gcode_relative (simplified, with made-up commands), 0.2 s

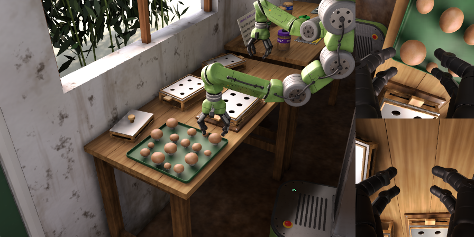R 425 -393 131, 0 1 -100, -97 26 0, 54, tips 18 -35 146, 18 35 146, -18 34 146, -18 -35 146. L 476 280 73, 0 0 -100, 99 15 0, 59, tips 18 38 146, 18 -38 146, -18 -38 147, -18 38 147. Base. Camera 112 1525 960, 33 -78 -54, -93 -36 -5

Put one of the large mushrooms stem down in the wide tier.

T1 G91 G1 X0.0 Y0.0 Z0.0 A0.0 B0.0 C0.0 S54.1
T2 G91 G1 X-2.5 Y0.5 Z-12.2 A0.0 B0.0 C0.0 S52.9
T2 M100 (thumb) 0.0 -2.8 -0.5
T2 M100 (index) 0.0 4.3 -0.5
T2 M100 (middle) 0.0 4.3 -0.5
T2 M100 (ring) 0.0 -4.3 -0.5
